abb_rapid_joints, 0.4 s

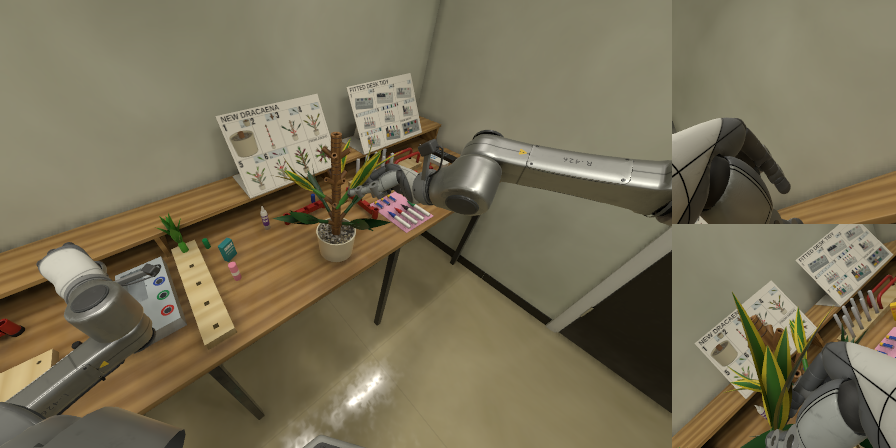R joints 81 52 -75 105 -113 24 -69, 593 82 382, -15 90 -42, 98 8 -18, 0, tips 17 39 134, 18 59 135, 7 48 68, -11 47 60. L joints -29 50 1 130 -38 -89 98, 353 638 261, 34 64 -68, -15 -68 -72, 14, tips 15 -29 134, 17 -72 135, 7 -47 80, -11 -44 71. Torso joints 750. Base. Camera 135 20 713, 71 16 -69, 22 -98 0
T_ROB_R: MoveAbsJ [80.6,51.9,-74.9,104.8,-113.5,23.9,-69.5], vmax, fine, tool0;
T_ROB_R: g_MoveTo 0.0;
T_ROB_R: Set_thumb [16.7,38.8,133.8];
T_ROB_R: Set_index [17.7,59.2,135.1];
T_ROB_R: Set_middle [7.0,48.4,68.1];
T_ROB_R: Set_ring [-10.8,47.0,60.3];
T_ROB_L: MoveAbsJ [-29.3,49.7,1.4,129.9,-38.4,-88.7,97.6], vmax, fine, tool0;
T_ROB_L: g_MoveTo 14.4;
T_ROB_L: Set_thumb [15.0,-28.8,133.8];
T_ROB_L: Set_index [16.7,-72.2,135.2];
T_ROB_L: Set_middle [6.7,-46.5,80.1];
T_ROB_L: Set_ring [-10.6,-43.7,70.9];
Set_torso [749.6];
Set_base [0.0,0.0,0.0];

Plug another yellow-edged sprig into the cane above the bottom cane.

T_ROB_R: MoveAbsJ [79.6,50.9,-74.9,102.8,-113.8,22.4,-70.1], vmax, fine, tool0;
T_ROB_R: Set_thumb [17.3,49.2,130.2];
T_ROB_R: Set_index [19.0,49.5,131.8];
T_ROB_R: Set_middle [6.9,48.3,67.9];
T_ROB_R: Set_ring [-10.8,47.1,60.2];
T_ROB_L: MoveAbsJ [-29.2,49.7,1.4,129.9,-38.4,-88.8,97.6], vmax, fine, tool0;
T_ROB_L: g_MoveTo 14.1;
T_ROB_L: Set_thumb [15.2,-28.7,133.8];
T_ROB_L: Set_index [17.0,-72.0,135.3];
T_ROB_L: Set_middle [6.6,-46.7,80.3];
T_ROB_L: Set_ring [-10.6,-43.0,70.5];
Set_base [0.0,-0.1,0.0];
